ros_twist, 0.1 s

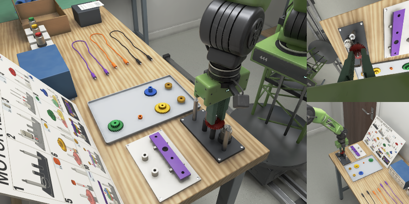R 734 138 72, 0 0 -100, 99 -15 0, 20. Camera 1102 401 514, -44 -62 -66, -80 60 -4

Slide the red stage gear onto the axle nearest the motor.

twist: {linear: {x: 0.000, y: 0.000, z: -0.030}, angular: {x: 0.00, y: 0.00, z: 0.00}}
gripper: {position: 0.000}
